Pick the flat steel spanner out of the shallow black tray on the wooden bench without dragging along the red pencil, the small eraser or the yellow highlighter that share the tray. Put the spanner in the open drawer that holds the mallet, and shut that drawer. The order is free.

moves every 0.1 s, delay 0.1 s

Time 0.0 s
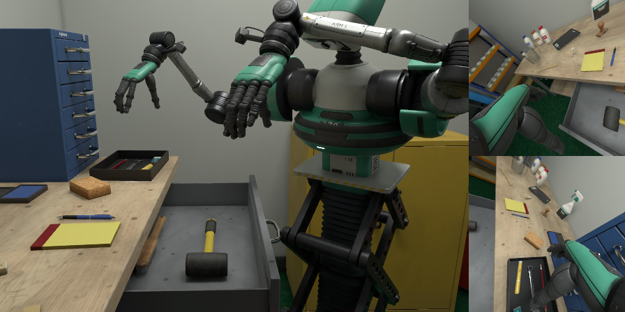C514 R431533531500600500438500422096t515488623i521606624m504606625r487607622l472604602e487542595 L508530426500600500563500578096t515512623i521394624m504394625r487393622l472396602e596502404

hold
Re498503497
Re495509492
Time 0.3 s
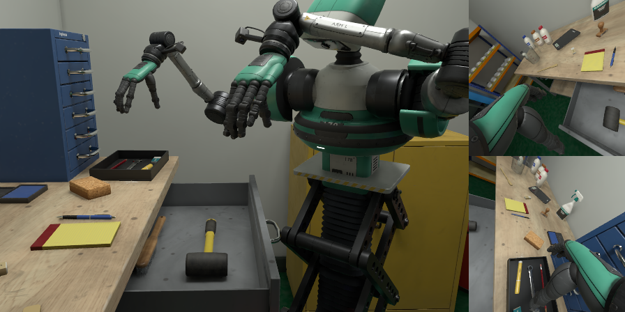C514 R431533531500600500438500422096t515488623i521606624m504606625r487607622l472604602e487542595 L508530426500600500563500578096t515512623i521394624m504394625r487393622l472396602e596502404

Re494511490
Re493512488
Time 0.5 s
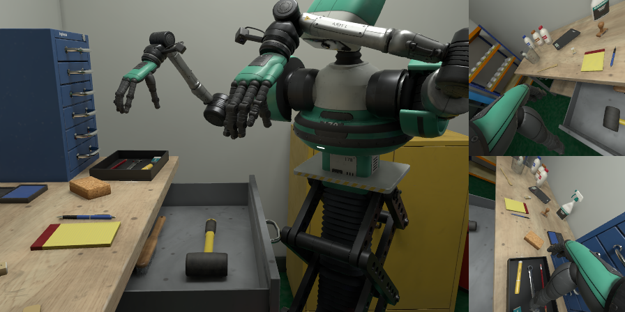C514 R431533531500600500438500422096t515488623i521606624m504606625r487607622l472604602e486544593 L508530426500600500563500578096t515512623i521394624m504394625r487393622l472396602e596502404

Re493512487
R501499500e493511487
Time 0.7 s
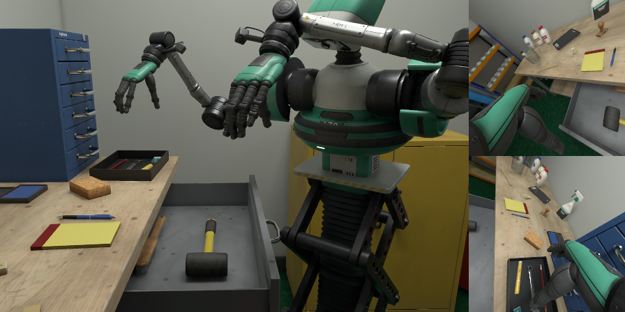C514 R431533531500600500438500422096t515488623i521606624m504606625r487607622l472604602e485546591 L507530426500600500563500578096t515512623i521394624m504394625r487393622l472396602e596502404

Re493510487
hold
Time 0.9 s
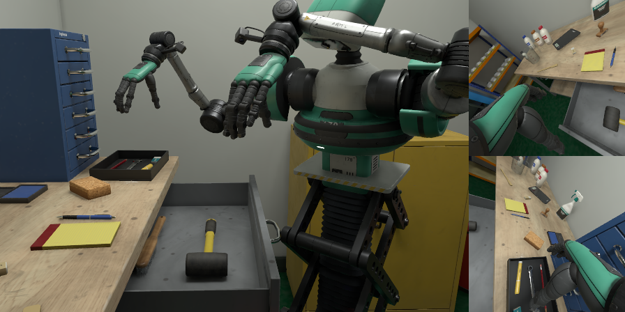C514 R431533531500600500438500422096t515488623i521606624m504606625r487607622l472604602e483549588 L507530426500600500563500578096t515512623i521394624m504394625r487393622l472396602e596502404

hold
hold
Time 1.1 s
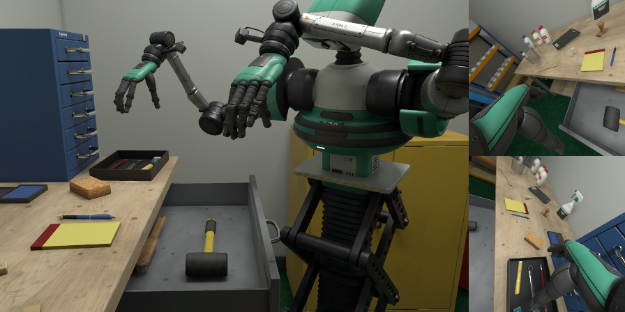C514 R431533531500600500438500422096t515488623i521606624m504606625r487607622l472604602e482551586 L507530426500600500563500578096t515512623i521394624m504394625r487393622l472396602e596502404

hold
Ri499500500m500490500r500497501
Ri497500500m500466493r500476499l501488505
Ri495500500m501445471r501442481l504457504
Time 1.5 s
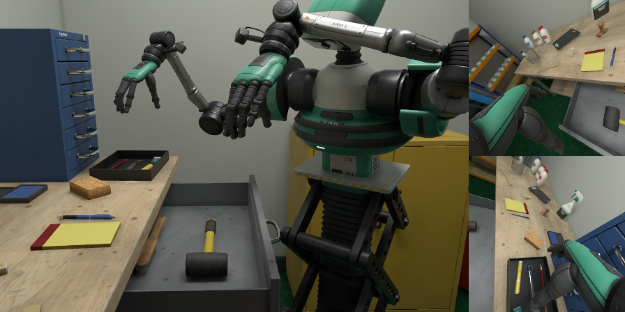C514 R431533531500600500438500422096t515488623i520606624m504599625r487604622l472604603e482550586 L507530426500600500563500578096t515512623i521394624m504394625r487393622l472396602e596502404

Ri495500500m502452457r502441455l507438480
Rm501475462r502464451l505451456
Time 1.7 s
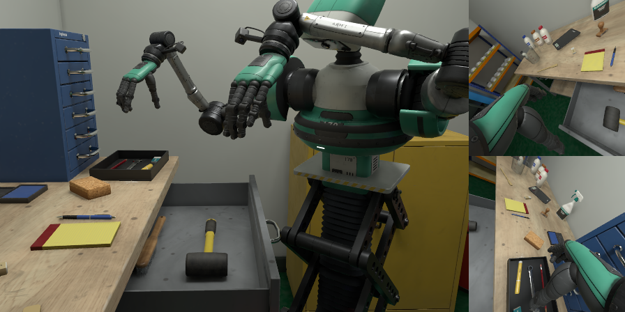C514 R431533531500600500438500422084t515488623i518605624m505569616r487576619l473586609e482550586 L507530426500600500563500578096t515512623i521394624m504394625r487393622l472396602e596502404

Rr501490469l503479458
Rm501498493
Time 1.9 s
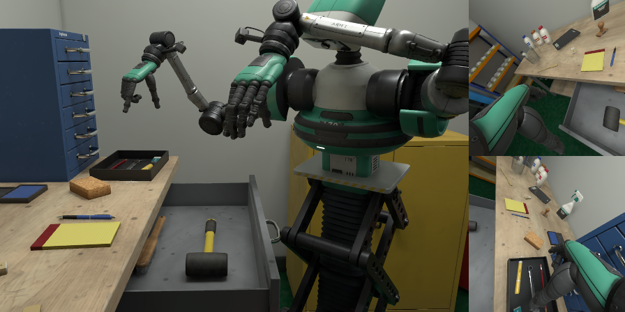C514 R431533531500600500438500422072t515488623i515605624m506544581r489540575l478538574e482550586 L507530426500600500563500578096t515512623i521394624m504394625r487393622l472396602e596502404

Rm501499495r501500498
Rr501500498l501500498
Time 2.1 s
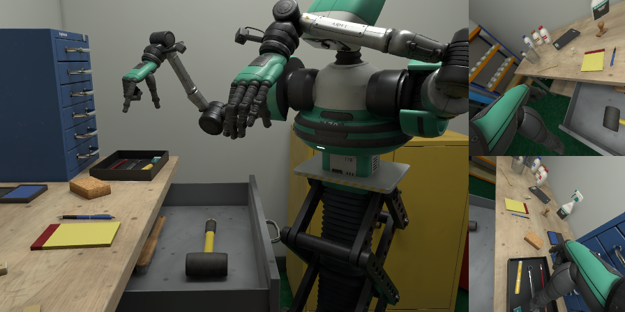C514 R431533531500600500438500422072t515488623i515605624m506543578r490539571l479538563e482550586 L507530426500600500563500578096t515512623i521394624m504394625r487393622l472396602e596502404

Rl501500498
R499502500499501501500t500505502i500489502r500501496l500501497
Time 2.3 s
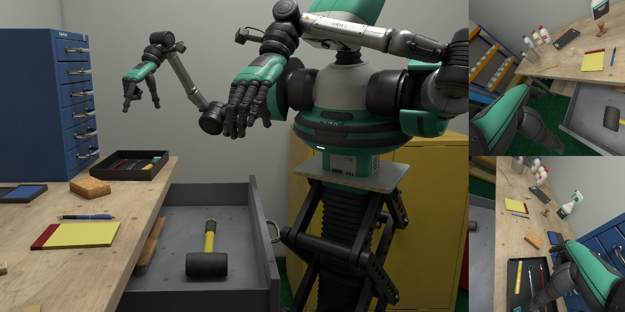C514 R431533531500600500438500422072t515488623i515605624m506543575r490540570l479538562e482550586 L507530426500600500563500578096t515512623i521394624m504394625r487393622l472396602e596502404

R498506501497504503500t500511502i500483500l500501498
R497511504495507506500t500511501i500485496e516518503
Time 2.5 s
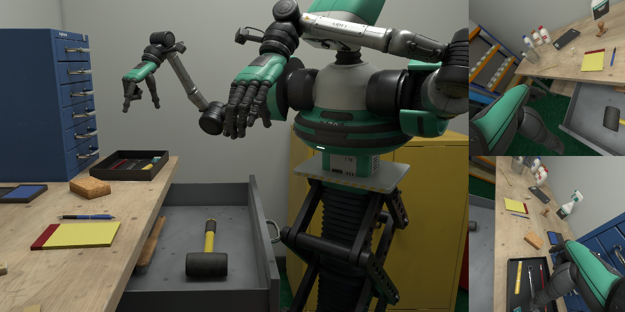C514 R431534531499600499437498423065t515491624i515598625m507543574r490540567l479538560e483552586 L507530426500600500563500578096t515512623i521394624m504394625r487393622l472396602e596502404

R496516506493510508500t500511500i500489489e524524505
R495519507492511509500t500509495i501489484
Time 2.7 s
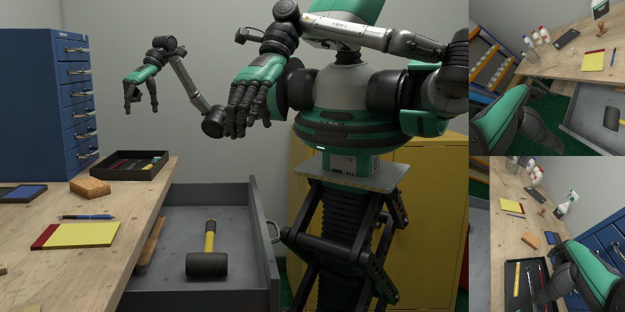C514 R430537532494600495432492427051t515499625i515587622m507543574r490540566l479539560e488557587 L507530426500600500563500578096t515512623i521394624m504394625r487393622l472396602e596502404

R495519507491512509500t500510489i501489488
R494517506492513507500t500512483i501490494
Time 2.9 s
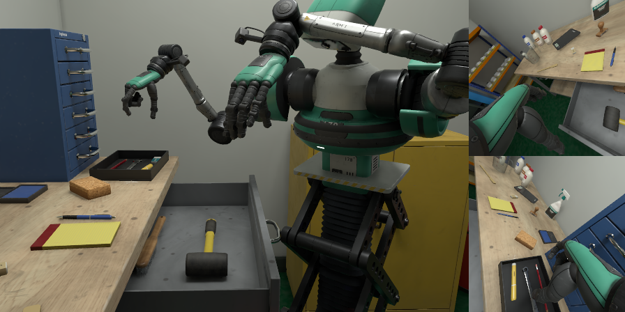C514 R429540533488599491428485432043t515504624i515581614m507543574r490540566l479539560e491561587 L508530426500600500563500578096t515512623i521394624m504394625r487393622l472396602e596502404

R494517506496514503500t500510486i501490498
R493516505499515499500t501511492i501494499
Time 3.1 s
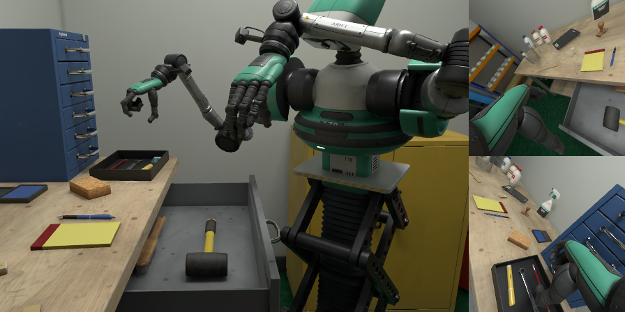C514 R427544534482597486423477440032t516512614i516575608m507543574r490540566l479539560e497567586 L508530426500600500563500578096t515512623i521394624m504394625r487393622l472396602e596502404

R492514505501515496500t501510498i500496500
R492513505502516494500t500502500i500497500
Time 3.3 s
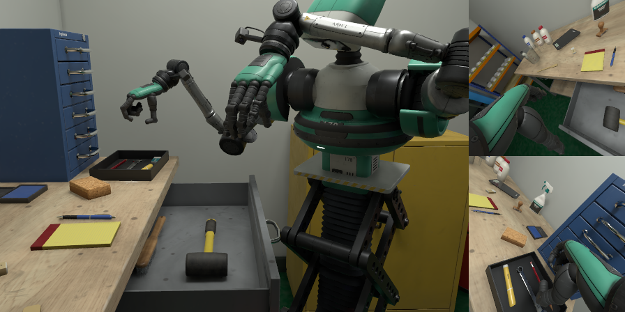C514 R426547536481597487417477450023t516518607i517569607m507543574r490540566l479539560e500569586 L508530426500600500563500578096t515512623i521394624m504394625r487393622l472396602e596502404

R492513505503516493500t500505498i501490496m500500498r500500498l500501498
R492513505503516493500t500500499i500499500m499500500r500500499l500501500
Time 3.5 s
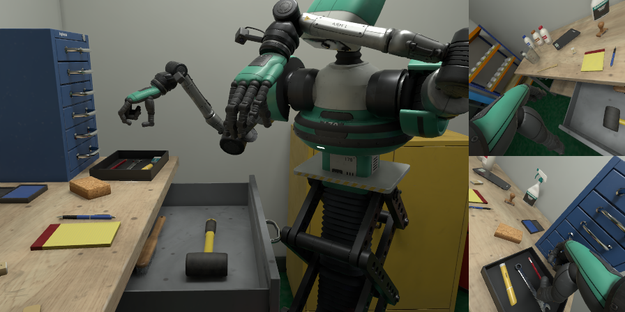C514 R424550537484598490410481460017t516523607i517567608m507543574r490540566l479539560e500568587 L507530426500600500563500578096t515512623i521394624m504394625r487393622l472396602e596502404

R491514505502516494500t501503500i500503501m500500501l500500501
R492515505502516493500t501502501i499505502r500500501
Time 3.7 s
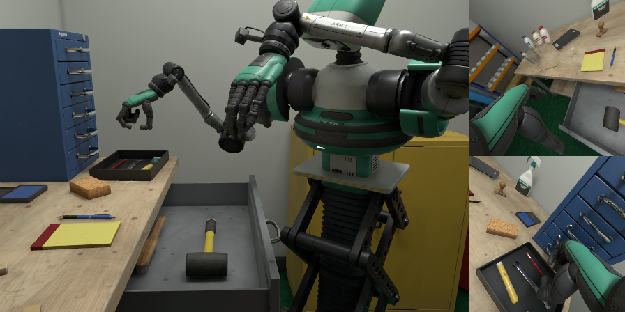C514 R422554538489599495404488473014t516524606i518564606m506543574r490540565l479540559e498566587 L507530426500600500563500578096t515512623i521394624m504394625r487393622l472396602e596502404

R492515505503516493500
R493517505503515494500
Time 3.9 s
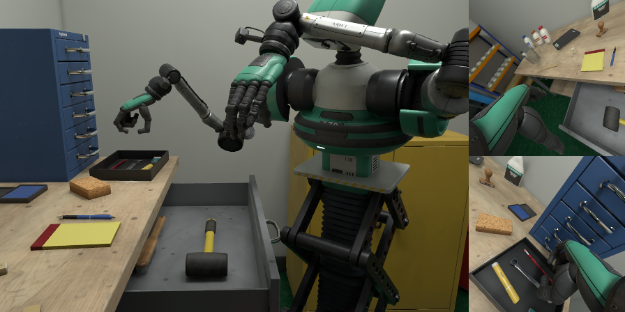C514 R420557539494600497401494485014t517526606i517567608m507543575r490540566l479539560e496565587 L508530426500600500563500578096t515512623i521394624m504394625r487393622l472396602e596502404

R493521504502512495500
R495521503501507497500
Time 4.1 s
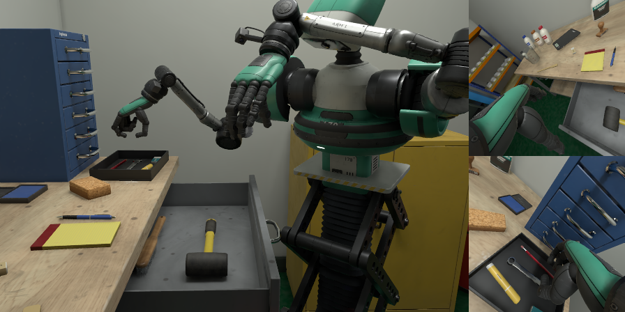C514 R419560540497600499400497493014t517527606i517567608m507543575r490540566l479539560e495564588 L507530426500600500563500578096t515512623i521394624m504394625r487393622l472396602e596502404

R498517502e506502503
R500512501
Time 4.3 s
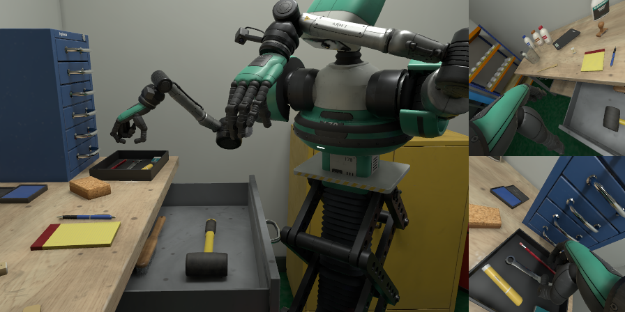C514 R418565541500600500400500500014t517527606i517567608m507543575r490540566l479539560e496564587 L507530426500600500563500578096t515512623i521394624m504394625r487393622l472396602e596502404

R500508500
R500505500
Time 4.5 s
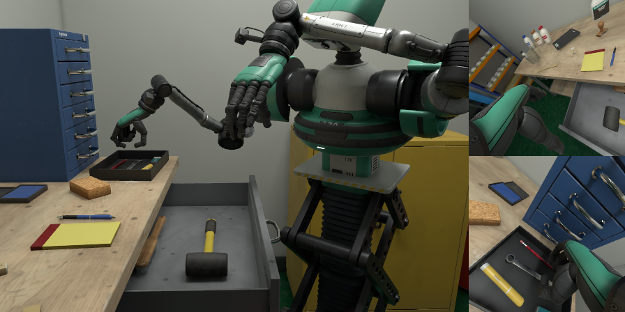C514 R418568541500600500400500500014t517527606i517567608m507543575r490540566l479539560e497565588 L507530426500600500563500578096t515512623i521394624m504394625r487393622l472396602e596502404

hold
hold
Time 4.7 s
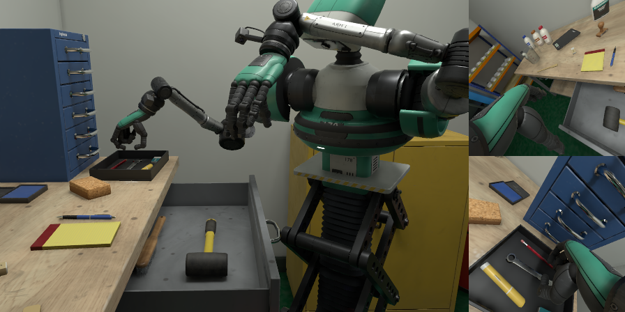C514 R418569541500600500400500500014t517527606i517567608m507543575r490540566l479539560e498565588 L508530426500600500563500578096t515512623i521394624m504394625r487393622l472396602e596502404

hold
hold
R499507501
